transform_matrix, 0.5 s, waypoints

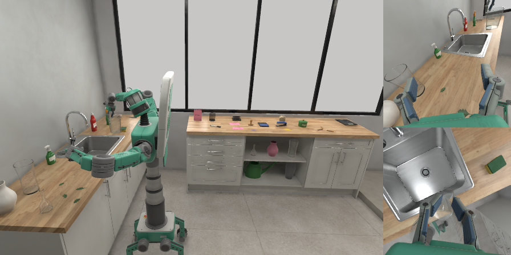R 496 -563 1186, 23 -17 -96, -65 -76 -2, 23. L 491 230 1209, 53 -79 -31, -84 -55 -4, 116. Base. Camera -283 1553 1874, -1 -94 -35, -100 1 1
right matrix: 0.722 -0.653 0.229 0.496 -0.630 -0.757 -0.171 -0.563 0.286 -0.021 -0.958 1.186; gripper: 0.023
left matrix: 0.141 -0.835 0.531 0.491 -0.283 -0.548 -0.787 0.230 0.949 -0.040 -0.314 1.209; gripper: 0.116
base: 0.000 0.000 0.000

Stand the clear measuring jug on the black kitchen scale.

right matrix: 0.658 -0.723 0.209 0.473 -0.695 -0.691 -0.200 -0.612 0.289 -0.013 -0.957 1.192; gripper: 0.000
left matrix: 0.141 -0.835 0.532 0.492 -0.283 -0.549 -0.786 0.230 0.949 -0.039 -0.314 1.209
